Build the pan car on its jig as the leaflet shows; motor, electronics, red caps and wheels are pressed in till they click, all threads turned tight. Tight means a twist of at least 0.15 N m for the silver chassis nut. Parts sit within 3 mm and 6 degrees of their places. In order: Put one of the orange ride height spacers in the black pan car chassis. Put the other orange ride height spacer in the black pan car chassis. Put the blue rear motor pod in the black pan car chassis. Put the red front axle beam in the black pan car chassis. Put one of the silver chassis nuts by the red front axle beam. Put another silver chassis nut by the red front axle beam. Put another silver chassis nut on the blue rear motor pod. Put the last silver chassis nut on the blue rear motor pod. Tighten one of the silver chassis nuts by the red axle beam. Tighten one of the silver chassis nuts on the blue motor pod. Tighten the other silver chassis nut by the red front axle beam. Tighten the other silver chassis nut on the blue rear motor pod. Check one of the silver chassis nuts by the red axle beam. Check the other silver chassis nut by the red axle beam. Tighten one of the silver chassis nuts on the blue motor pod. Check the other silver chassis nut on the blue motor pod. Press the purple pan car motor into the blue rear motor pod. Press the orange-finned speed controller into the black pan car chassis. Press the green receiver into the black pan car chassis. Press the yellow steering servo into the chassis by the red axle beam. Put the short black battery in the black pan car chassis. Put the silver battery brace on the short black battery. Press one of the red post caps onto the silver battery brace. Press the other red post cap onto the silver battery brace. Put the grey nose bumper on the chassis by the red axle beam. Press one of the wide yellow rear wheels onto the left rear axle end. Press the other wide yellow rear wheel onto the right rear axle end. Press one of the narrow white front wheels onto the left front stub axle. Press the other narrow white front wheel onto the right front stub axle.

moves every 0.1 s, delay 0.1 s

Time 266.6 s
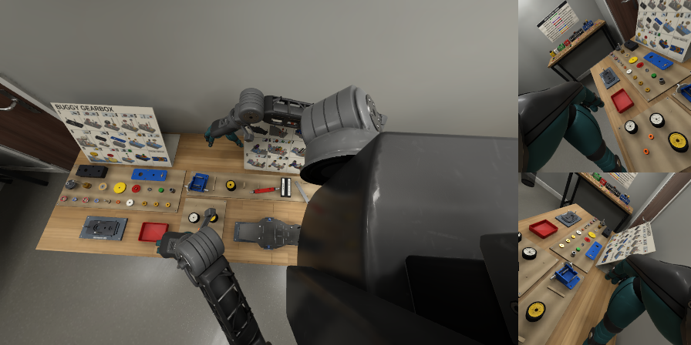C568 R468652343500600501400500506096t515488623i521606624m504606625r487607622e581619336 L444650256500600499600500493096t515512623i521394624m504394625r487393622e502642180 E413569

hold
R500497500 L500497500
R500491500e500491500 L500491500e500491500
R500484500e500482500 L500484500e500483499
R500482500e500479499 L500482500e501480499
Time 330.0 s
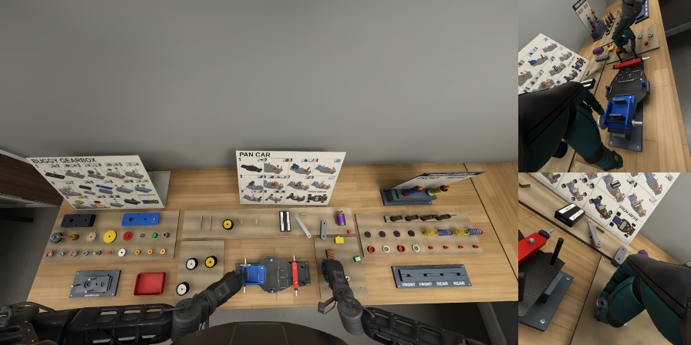C569 R571719226503600499507500600007t515530624i516561626m507544567r490541559e630607189 L475695216499600499418499443048t515497625i515410626m506457574r490460566e371614208 E500569

R496458499500497500500
R489451497500494500500m500500497r500501498
R476454492500487500500
R462464487500480500500
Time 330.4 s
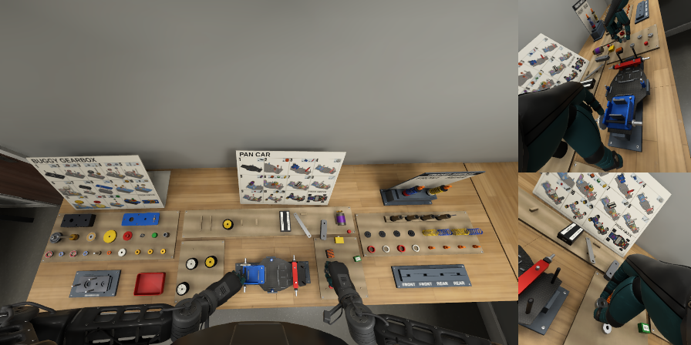C569 R567701225503600499501501600007t515530624i515561626m507544564r490542556e636598192 L475695216499600499418499443048t515497625i515410626m506457574r490460566e371614208 E500569

R450479483500474500500m500501499r500501500
R445494482500471501500
R451510484500474501500
R462522487500479501500e483530495
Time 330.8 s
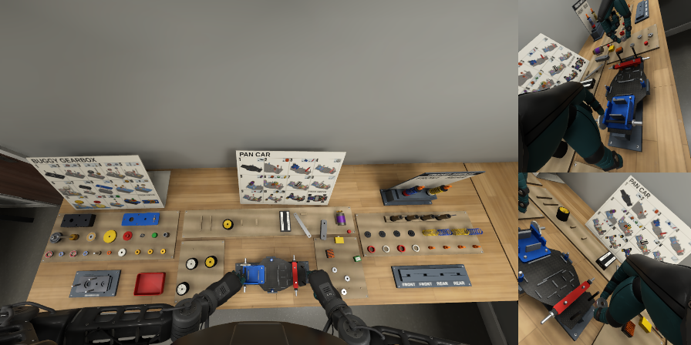C569 R546694218503600499464502593008t515530624i515561626m507545563r490543556e634600190 L475695216499600499418499443048t515497625i515410626m506457574r490460566e371614208 E500569

R477527492500487500500e486524498
R490525496500494500500
R497515498
hold
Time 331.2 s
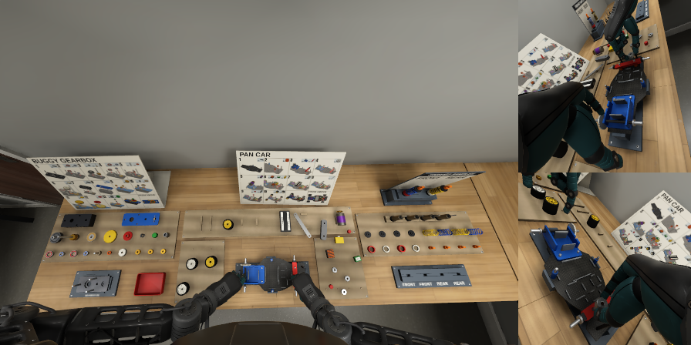C569 R539706214503600500449502586008t515530624i515561626m507545563r490543556e629613187 L476697215499600499418499443048t515497625i515410626m506457574r490460566e372616207 E500569

hold
hold
R501502500
R501503499501500499500
R501502499
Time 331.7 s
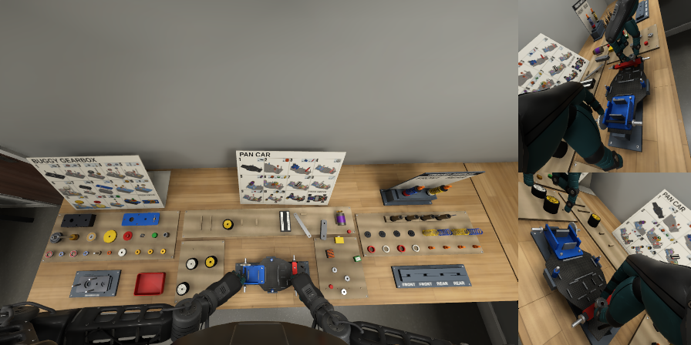C569 R538706215503600499449502586008t515530624i515561626m507545563r490543556e628611188 L475695216499600499418499443048t515497625i515410626m506457574r490460566e371614208 E500569

R500501499501500500500
R501503500
R500506500
hold
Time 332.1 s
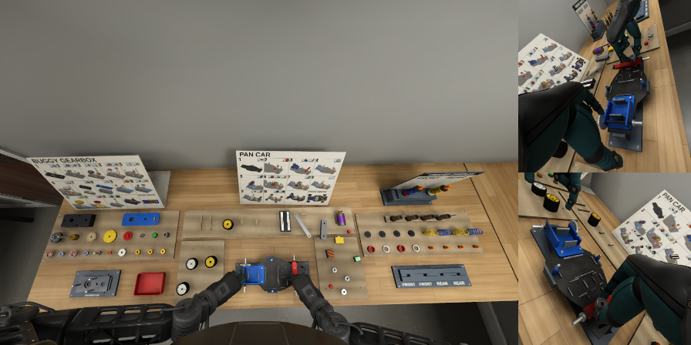C569 R539706215503600501449501586008t515530624i515561626m507545563r490543556e627612188 L475695216499600499418499443048t515497625i515410626m506457574r490460566e371614208 E500569

R500502500
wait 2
Rt500509498i501492498
Rt500503499i500497499
Rt500499500i500501500
Rt500497500i500503500
Rt500495500i499505500
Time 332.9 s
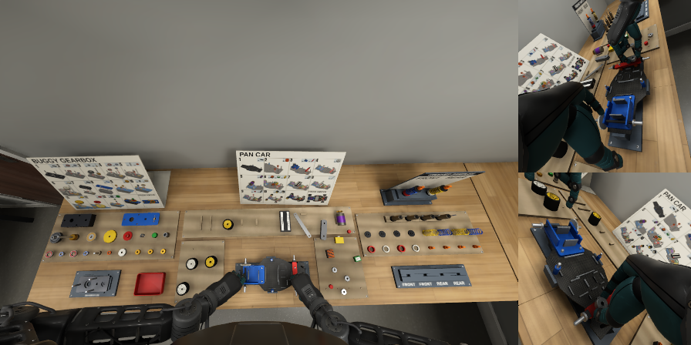C569 R539708215503600501449501586009t515530624i515562626m507545563r490543556e627612187 L475695216499600499418499443048t515497625i515410626m506457574r490460566e371614208 E500569

Rt500484500i500518499m500498503r500498504
Rt500486500m500499507r500499505
Rm499501507r500499505
Rt500497500i500503500m499500506r500499505
